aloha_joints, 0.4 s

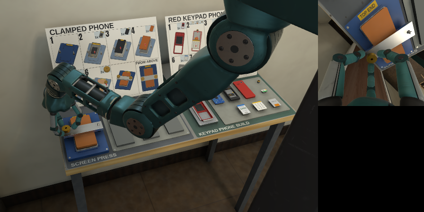R joints -18 27 73 -10 -66 -163, 558 135 48, -9 -1 -100, -100 -3 9, 36, tips 0 -26 152, 23 13 152, -23 13 153. Torso joints 763. Base. Camera -151 439 818, 51 -54 -67, -68 -73 7
[-0.306, 0.466, 1.274, -0.177, -1.155, -2.850, 0.24, 0.000, -0.026, 0.152, 0.023, 0.013, 0.152, -0.023, 0.013, 0.153, 0.763, 0.000, 0.000, 0.000]

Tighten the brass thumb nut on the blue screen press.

[-0.296, 0.456, 1.285, -0.116, -1.141, -2.947, 0.24, 0.000, -0.025, 0.152, 0.023, 0.013, 0.152, -0.023, 0.013, 0.153, 0.763, 0.000, 0.000, 0.000]
